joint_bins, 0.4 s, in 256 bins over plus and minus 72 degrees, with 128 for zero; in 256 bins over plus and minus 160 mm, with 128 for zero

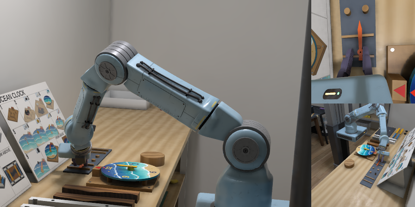R joints 5 58 -28 93 139 -22 114, 589 -346 29, 8 -66 -75, -99 -13 0, 24. Torso joints 507. Base. Camera 118 1311 534, 14 -98 -17, -99 -15 5

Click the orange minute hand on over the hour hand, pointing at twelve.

128 128 128 128 128 128 128 1 128 128 128 128
